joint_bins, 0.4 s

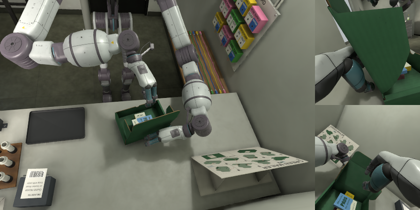R joints 88 28 -74 119 19 -83 70, 701 91 269, 38 9 -92, 90 21 39, 27, tips 22 33 153, 30 81 155, 6 82 154. L joints 66 23 -29 58 94 -82 -59, 810 131 61, -18 -41 -89, -31 89 -34, 70, tips 21 -13 153, 30 -103 154, 5 -103 154. Torso joints 510. Base. Camera 1132 -73 1005, -46 23 -86, 19 97 16

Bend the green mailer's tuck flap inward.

149 119 144 108 177 116 109 25 128 133 128 128 122 128 128 123 128 129 128 128 128 128 128 128 150 128 128 128 128 128 128 128 128 128 128 128 128 128
